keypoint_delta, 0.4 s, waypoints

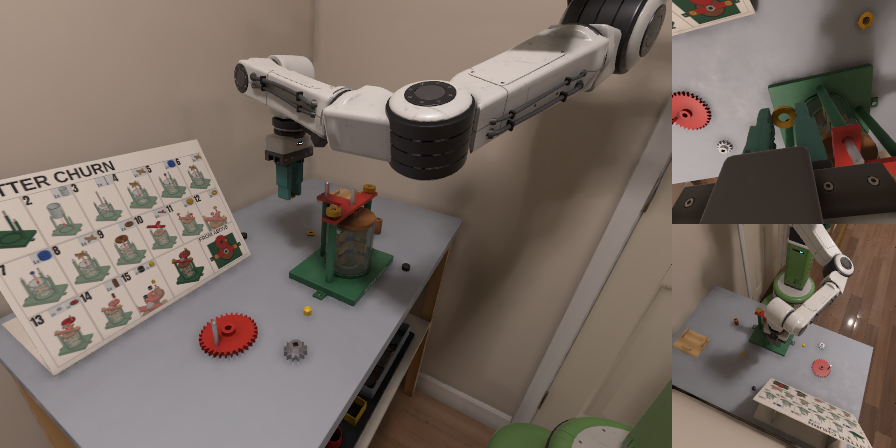R -82 278 676, -1 100 0, 55 0 83, 24. Base. Camera 472, 3 46 89, 100 -6 0

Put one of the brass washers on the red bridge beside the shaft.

R559454529517500519489499479 B500500500
